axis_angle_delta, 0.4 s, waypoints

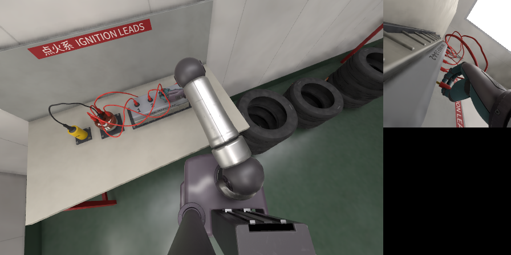R 574 314 146, 65 75 -14, -75 66 3, 10, tips 14 35 124, 24 60 125, 6 60 124, -10 43 56, -22 42 51. Base. Camera 5 154 838, 43 -1 -90, -2 -100 0

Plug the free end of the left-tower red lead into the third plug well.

position: 0.0 0.0 -1.4; rotation: 0.07 -1.00 -0.02 0.6; gripper: 0.0; thumb: 0.3 1.7 -0.6; index: -0.2 -0.7 -0.2; middle: 0.0 -0.7 -0.3; ring: 0.0 -0.1 0.1; little: 0.1 -0.1 0.1
base: 0.0 0.0 0.0
